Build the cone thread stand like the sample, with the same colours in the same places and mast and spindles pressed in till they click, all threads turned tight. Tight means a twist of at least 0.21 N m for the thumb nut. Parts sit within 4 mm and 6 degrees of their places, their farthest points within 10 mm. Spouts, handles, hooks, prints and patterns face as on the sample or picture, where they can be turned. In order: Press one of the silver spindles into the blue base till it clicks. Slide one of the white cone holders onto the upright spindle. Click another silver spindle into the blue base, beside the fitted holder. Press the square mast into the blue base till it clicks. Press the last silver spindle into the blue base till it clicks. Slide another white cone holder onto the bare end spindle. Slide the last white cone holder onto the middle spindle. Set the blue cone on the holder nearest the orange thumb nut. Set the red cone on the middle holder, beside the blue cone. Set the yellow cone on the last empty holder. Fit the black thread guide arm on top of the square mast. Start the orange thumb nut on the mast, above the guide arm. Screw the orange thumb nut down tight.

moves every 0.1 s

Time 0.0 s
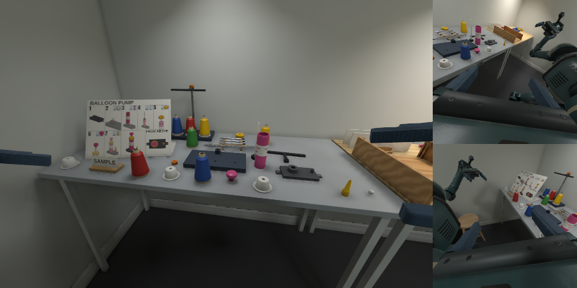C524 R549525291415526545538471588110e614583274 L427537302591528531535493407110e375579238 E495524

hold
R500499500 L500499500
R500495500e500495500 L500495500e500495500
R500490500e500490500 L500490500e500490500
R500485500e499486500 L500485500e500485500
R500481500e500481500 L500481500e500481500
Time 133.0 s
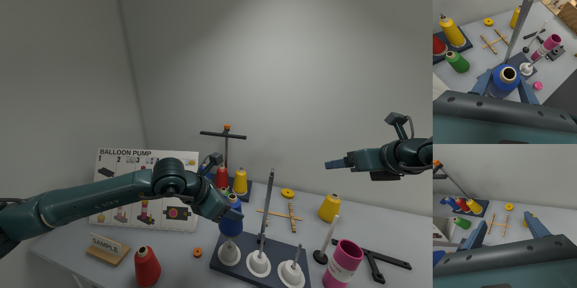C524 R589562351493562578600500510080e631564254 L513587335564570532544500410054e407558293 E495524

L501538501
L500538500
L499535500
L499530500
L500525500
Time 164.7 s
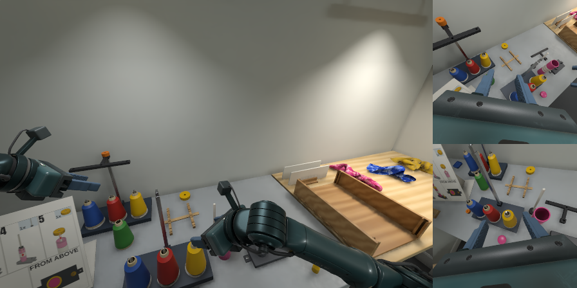C524 R493599326447570548567500574075e589593290 L416568339529568567589507455046e367549237 E495524

hold
hold
hold
hold
L500499500
R500500500 B502496492
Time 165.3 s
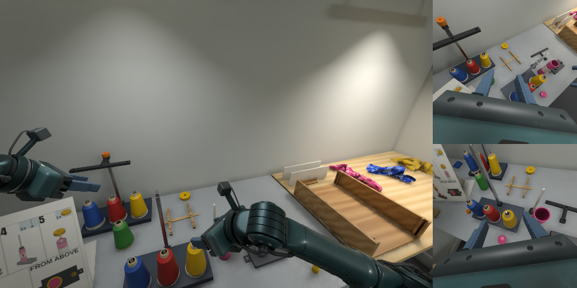C524 R493599326447570548567500574075e589593290 L416569339529568567589506455046e367548237 E495524

B504489476
B507481458
B509474446
B510470438
B510469436
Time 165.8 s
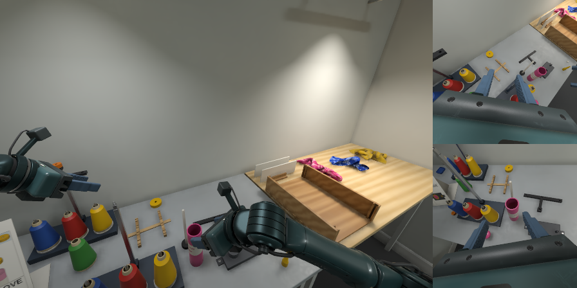C524 R493599326447570548567500574075e589593290 L417569339529568567589506455046e367548237 E495524

B509473442
B507478452
B505484466
B503492484
B503496489
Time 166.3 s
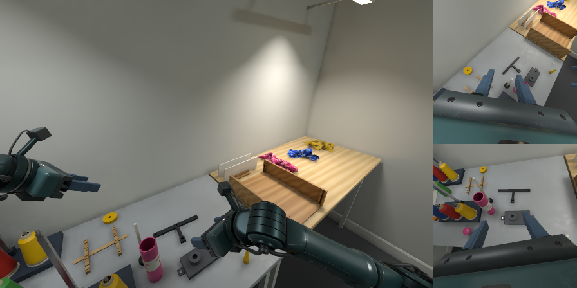C524 R493599326447570548567501574075e588593289 L416568339529568567589507455046e366548237 E495524

B506493479
B512486462
B516479447
B519475438
B519474436
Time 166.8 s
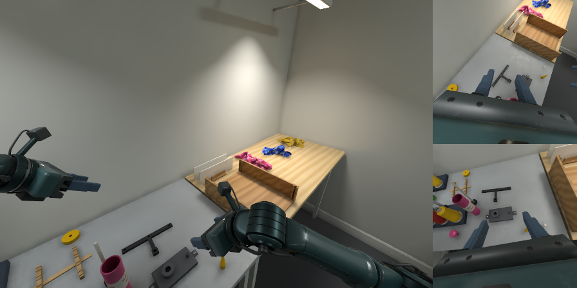C524 R493599326447570548567500574075e588593289 L416569339529568567589506454046e367548237 E495524

B518476440
B515480449
B511486465
B506493483
hold
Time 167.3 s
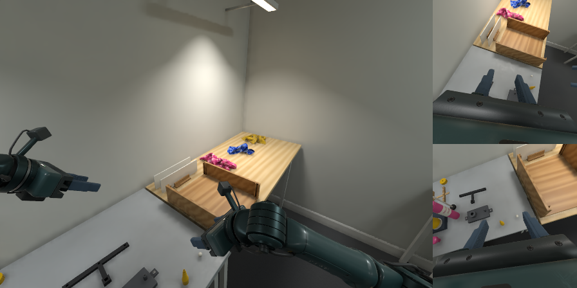C524 R493599326447570547567501574075e588593289 L416568339529568567589507455046e366548237 E495524

hold
hold
hold
hold
hold
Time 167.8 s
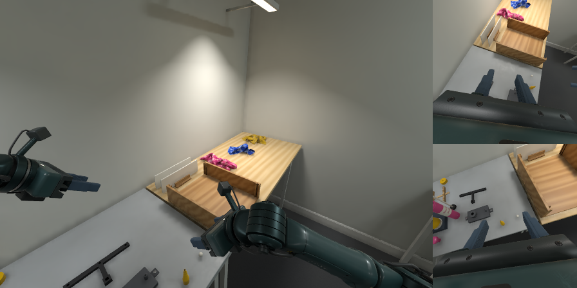C524 R493599326447570548567500574075e588593290 L416568339529568567589507455046e367548237 E495524

L500503500500503501500
L500507500500506501500
L499514499499512502500
L498521498498518504500
L497527498498522505500
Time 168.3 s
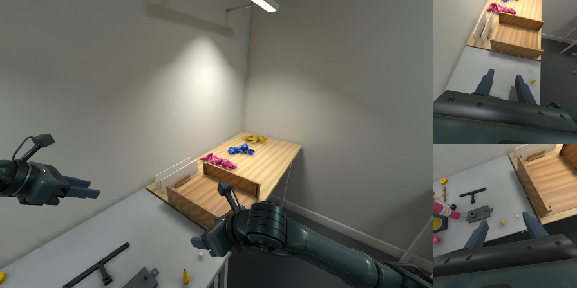C524 R493599326447570548567500574075e589593290 L416574338538570560579509440046e367549237 E495524

L496532497498524506500
L494536496498525507500
L494538496498526506500
L493539496498526506500
L493539496499526507500
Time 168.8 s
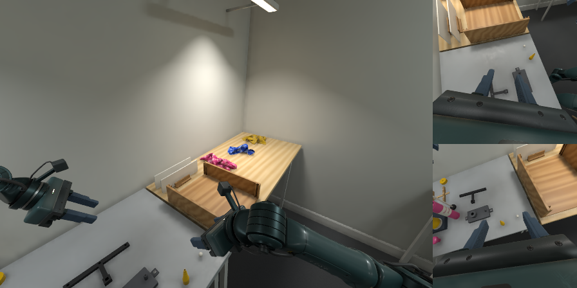C524 R493599326447570548567500574075e589593290 L414592336552576538546512412046e369555244 E495524

L492538497499526507500
L491540497498527507500
L491540497498526507500
L491539497498526507500
L491537497498526507500
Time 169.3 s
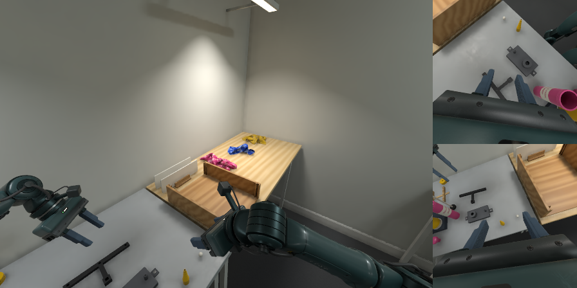C524 R493599326447570548567500574075e589593290 L409615334554584505493511401046e375563257 E495524

L491537498498526507500
L490535499498526507500
L490533499498526507500
L491529500499524507500
L492524500499521506500
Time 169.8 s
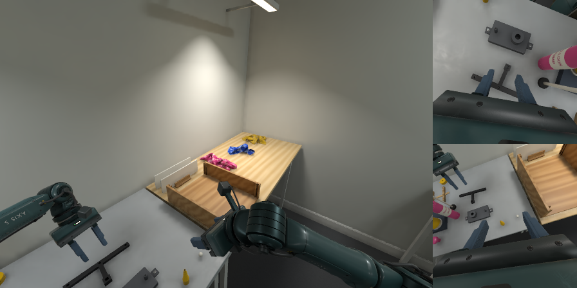C524 R493599326447570548567500574075e589593290 L404634333540589479447503415046e385568271 E495524

L494517500499515504500
L497510500500509503500
L498505501
L499502501500501501500
hold
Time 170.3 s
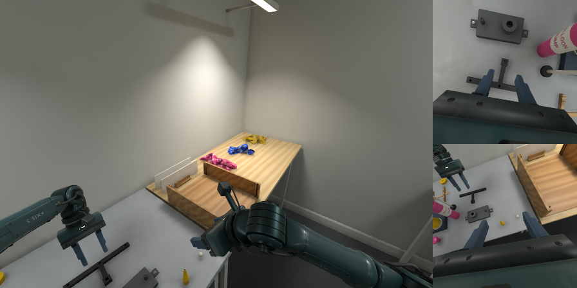C524 R493599326447570548567500574075e589593290 L402639333532591472434500425046e390570276 E495524

L500500500500500500500
hold
hold
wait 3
L499500499
hold
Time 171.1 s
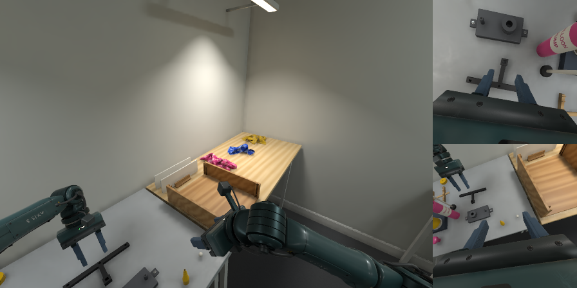C524 R493599326447570548567500574075e589593290 L402639333532591472434500425046e390570276 E495524

L500500500
hold
hold
L502503499
L504508497
L506515495
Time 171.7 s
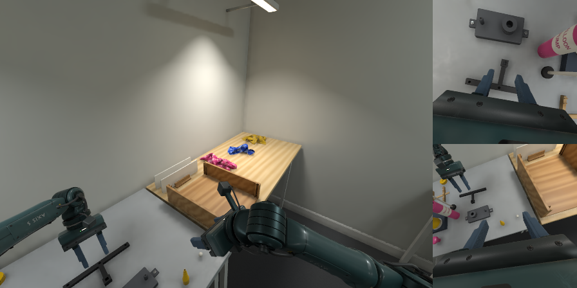C524 R493599326447570548567500574075e589593290 L403642332532591472434500425046e390570275 E495524

L508519493
L510523492500501500500
L510524492
L509524493
L509523493
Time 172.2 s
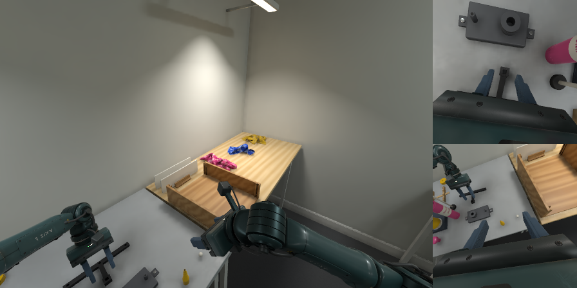C524 R493599326447570548567500574075e589593290 L408654328532591472434500425046e391576274 E495524

L507519494
L505515496
L503510497
L502506498
hold
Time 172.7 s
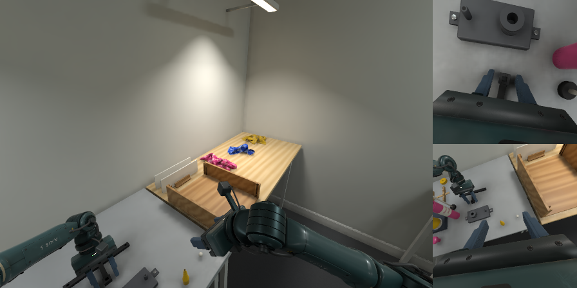C524 R493599326447570548567500574075e589593290 L410660326532591472434500425046e392579273 E495524

hold
L500500500500500500460
L500500500500500500460
L500500500500500500460
L500500500500500500465
hold
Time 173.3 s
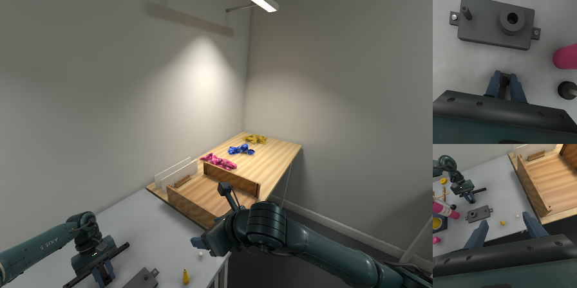C524 R493599326447570548567500574075e589593290 L411660326532591472434500425021e392579273 E495524

hold
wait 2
L500497500
L500492500
L500484500500499500500e491488499
L500477501500498500500e489486497
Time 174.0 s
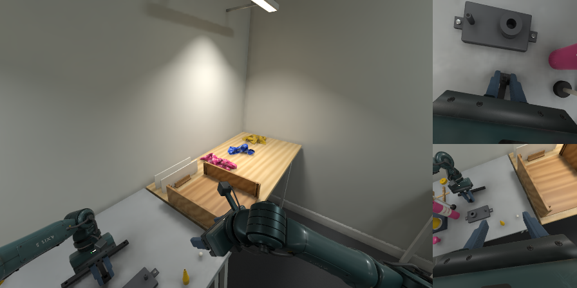C524 R493599326447570548567500574075e589593290 L411655326532591473435500424021e390577272 E495524

L499469505500493500500
L499463510499488500500
L498460514499482500500
L499462515500478500500
L497463515500476500500
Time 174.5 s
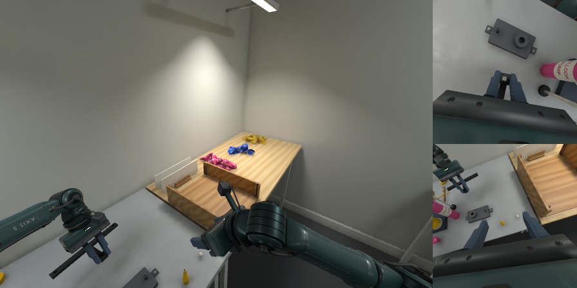C524 R493599326447570548567500574075e589593290 L410635333538591483460499408021e384569270 E495524

L497464515500475500500
L497465513500474500500
L498467511500475500500
L497467509500474500500
L497468508500474500500
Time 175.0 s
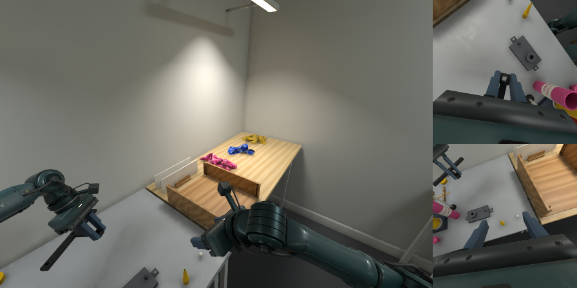C524 R493599326447570548567500574075e589593290 L408617339541591502507499400021e378562264 E495524

L496469505500474500500
L496469504500474500500
L496469502500475501500
L496469501500475501500
L496470500500475500500
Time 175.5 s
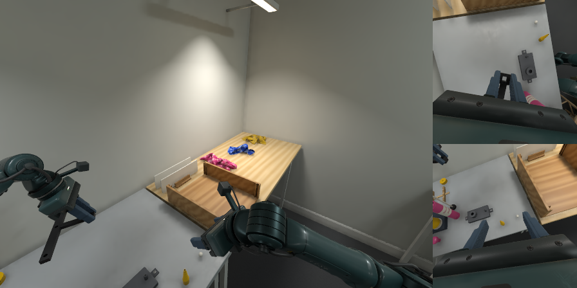C524 R493599326447570548567500574075e589593290 L405600341534592521553500415021e373556256 E495524

L495472498500474500500
L495474497500474500500
L495474495500474500500
L495476494501475500500
L495478494501475500500
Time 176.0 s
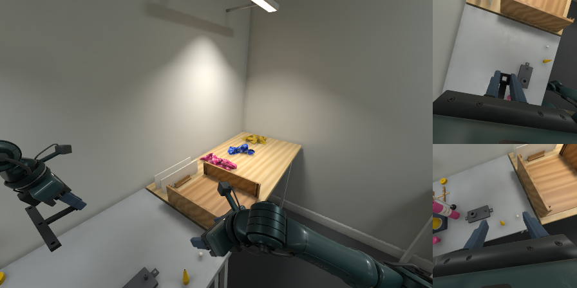C524 R493599326447570548567500574075e589593290 L403586338520591535586501449021e370551249 E495524

L495480494500475500500
L495481493500474500500
L495483492500474500500
L494485492500475500500
L494487493500474500500
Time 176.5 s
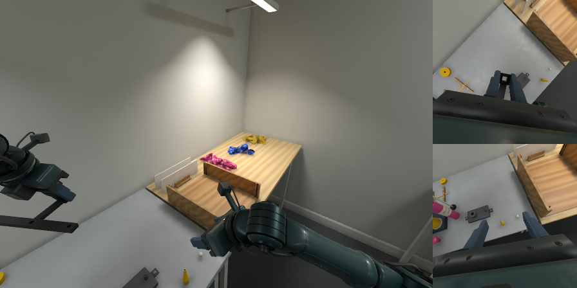C524 R493599326447570548567500574075e589593290 L400576334501591541600501495021e369548247 E495524

L494489493501474500500e500493502
L495492495501477500500
L496494496500481500500
L497497498500487499500
L498499500500492500500
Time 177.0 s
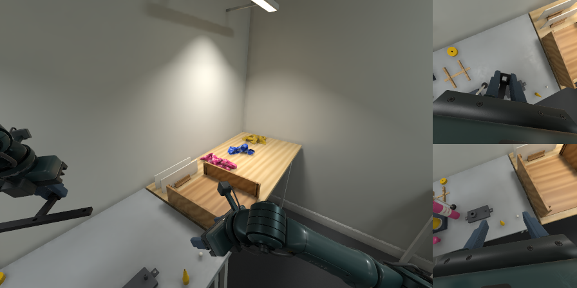C524 R493599326447570548567500574075e589593290 L397573332487591540596501530021e369546248 E495524

L499500500500496500500
hold
hold
B498500504
B493500515
B486499531
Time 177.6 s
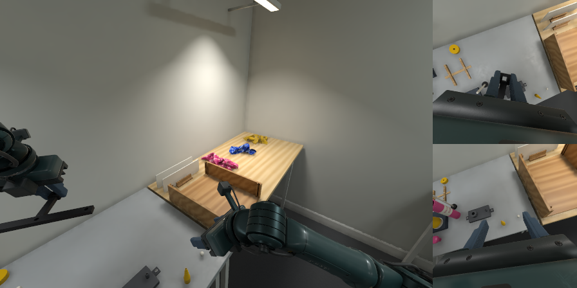C524 R493599326447570547567501574075e588593289 L397573332486591539595501532021e369546248 E495524

B479498547
B473497559
B470497566
B468497570
B469497568
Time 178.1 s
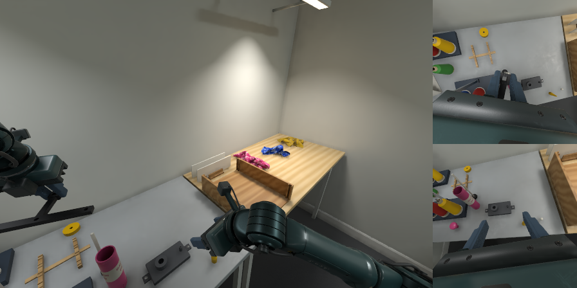C524 R493599326447570548567500574075e589593290 L397573332486591540595501532021e370546248 E495524

B471497563
B475497555
B482498541
B489499525
hold
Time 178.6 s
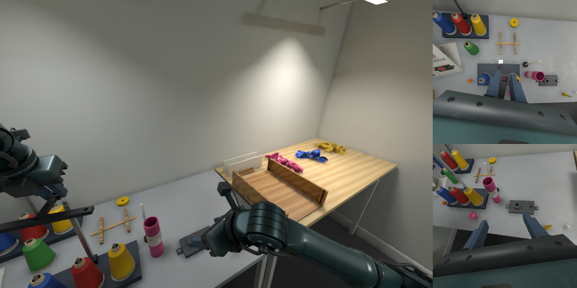C524 R493599326447570548567500574075e589593290 L397573332486591540595501531021e369546249 E495524

hold
B500500500
E509503
E532509
E564519
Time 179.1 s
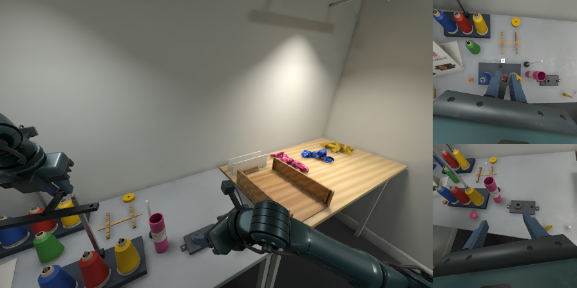C525 R497598327449570550570500571075e591593286 L402572337488591540596501528021e371546254 E497525

E598529
E624537
E639541
E640542
E628538
